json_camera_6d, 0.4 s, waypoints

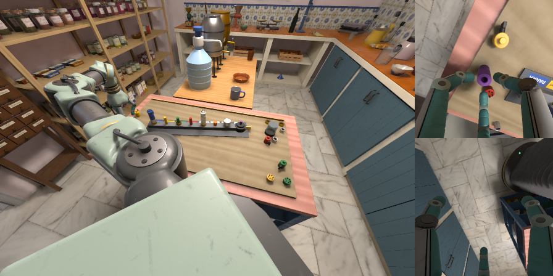R 512 374 70, 0 67 74, -48 -65 59, 142, tips 0 -82 147, 71 41 147, -71 41 147. L -448 -125 774, 0 67 74, 68 -54 49, 40, tips 0 28 146, 24 -14 146, -24 -14 146. Base. Head 61 48. Camera 571, 0 -67 -74
{"right": {"position": [0.512, 0.374, 0.070], "rotation": [-0.875, 0.359, -0.326, -0.485, -0.649, 0.586], "gripper": 0.142, "thumb": [0.000, -0.082, 0.147], "index": [0.071, 0.041, 0.147], "middle": [-0.071, 0.041, 0.147]}, "left": {"position": [-0.448, -0.125, 0.774], "rotation": [-0.732, -0.504, 0.459, 0.682, -0.544, 0.489], "gripper": 0.040, "thumb": [0.000, 0.028, 0.146], "index": [0.024, -0.014, 0.146], "middle": [-0.024, -0.014, 0.146]}, "base": [0.000, 0.000, 0.000], "head": [1.065, 0.836]}

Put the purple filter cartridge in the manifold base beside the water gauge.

{"right": {"position": [0.512, 0.374, 0.070], "rotation": [-0.875, 0.360, -0.325, -0.485, -0.650, 0.586], "gripper": 0.142, "thumb": [0.000, -0.082, 0.147], "index": [0.071, 0.041, 0.147], "middle": [-0.071, 0.041, 0.147]}, "left": {"position": [-0.447, -0.109, 0.793], "rotation": [-0.732, -0.503, 0.459, 0.681, -0.545, 0.489], "gripper": 0.030, "thumb": [0.000, 0.020, 0.146], "index": [0.020, -0.011, 0.146], "middle": [-0.019, -0.011, 0.146]}, "base": [0.000, 0.000, 0.000], "head": [1.064, 0.836]}
